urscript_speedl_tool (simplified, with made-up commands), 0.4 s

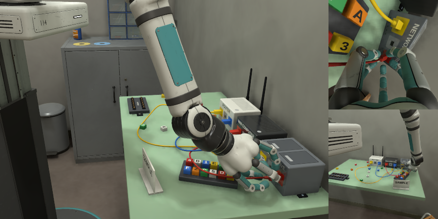R 258 420 599, 78 62 14, 60 -64 -49, 32, tips 0 -24 146, 23 -8 146, 14 19 146, -14 19 147, -23 -8 146. Base. Camera 472, 0 39 92, 100 -1 0

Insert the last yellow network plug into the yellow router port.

speedl(in_tool([-0.005, -0.003, 0.005, -0.01, -0.01, 0.00]), a=5)
rq_move(214)
set_thumb([0.000, 0.011, 0.000])
set_index([-0.010, 0.004, 0.000])
set_middle([-0.007, -0.010, 0.000])
set_ring([0.007, -0.010, 0.000])
set_little([0.012, 0.004, 0.000])
set_base([0.000, 0.000, 0.000])
